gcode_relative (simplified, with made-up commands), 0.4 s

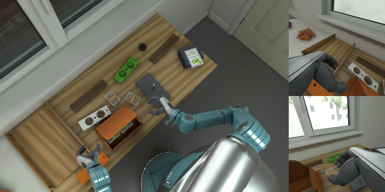R 434 -121 176, 55 53 -64, 74 -67 8, 34, tips 15 22 124, 21 72 125, 4 72 125. L 486 226 168, 40 -59 -70, -58 -76 31, 58, tips 15 -10 125, 21 -83 126, 4 -83 125. Base. Camera 257 155 1319, 20 -25 -95, -69 -72 4

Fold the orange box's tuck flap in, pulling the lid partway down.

T1 G91 G1 X3.2 Y-0.1 Z48.4 A-4.5 B-8.0 C14.0 S34.0
T2 G91 G1 X60.9 Y-54.1 Z-0.9 A-8.5 B9.2 C-12.1 S58.5
